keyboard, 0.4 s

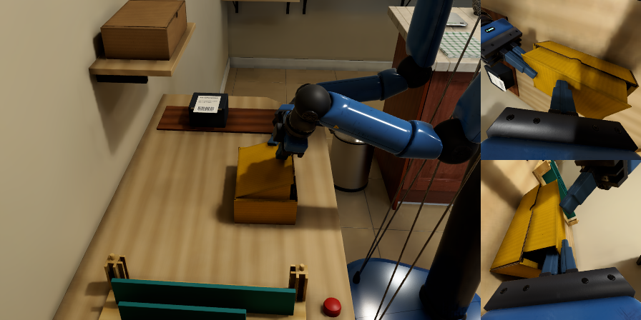R 91 649 1002, -49 22 -84, -34 -94 -5, 7. L 103 619 911, -20 88 44, -2 44 -90, 0. Base. Camera 755, 0 57 82, 100 0 0

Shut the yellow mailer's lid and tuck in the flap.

R> z18 L> z3
